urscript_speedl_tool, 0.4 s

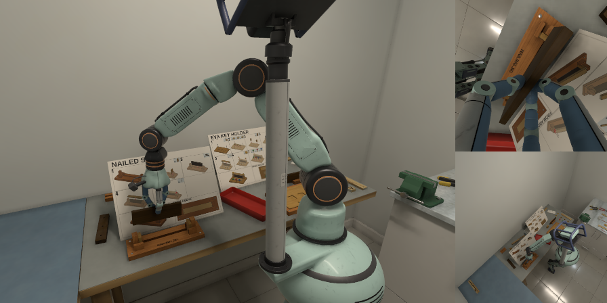R -244 481 730, -6 100 -3, -45 0 89, 5, tips 0 -18 147, 4 4 147, -6 4 145. Base. Camera 634, 0 35 94, 100 0 0

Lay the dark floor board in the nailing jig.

speedl(in_tool([0.000, 0.000, 0.000, 0.00, 0.00, 0.00]), a=5)
rq_move(244)
set_thumb([0.000, 0.000, 0.000])
set_index([0.000, 0.000, 0.000])
set_middle([0.000, 0.000, 0.000])
set_base([-0.001, -0.023, 0.000])
